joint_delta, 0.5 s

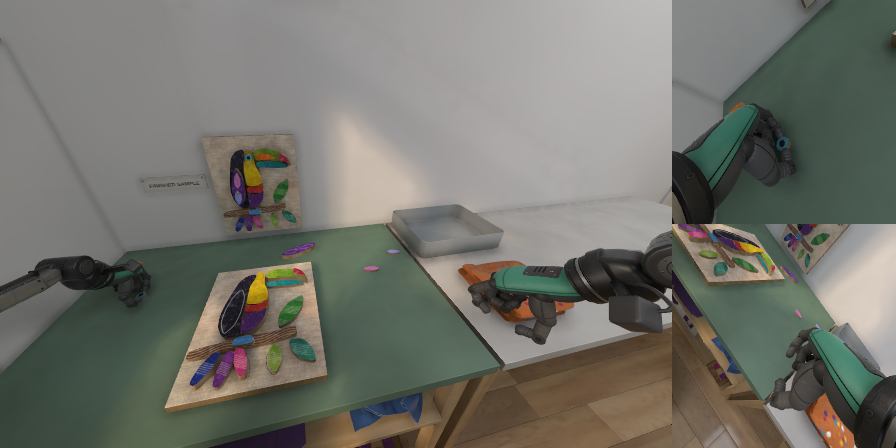R joints 58 92 -47 126 96 -55 -6, 435 -270 949, 0 0 -100, 77 64 0, 23, tips 17 21 107, 16 73 107, 6 43 74, -10 41 66, -21 39 59. L joints 73 64 -74 52 84 -40 2, 607 579 796, -1 0 -100, -97 -24 1, 8, tips 18 -30 106, 18 -62 107, 6 -43 68, -10 -40 61, -21 -39 55. Torso joints 213. Base. Camera 167 3 1289, 88 4 -48, 4 -100 -1

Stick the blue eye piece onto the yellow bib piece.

R500500500500500500500501t500500500i500500500m500500499r500500500l500500500 L512638508719447450611496t500498499i500504499m500499497r500499497l500499498 B500500500
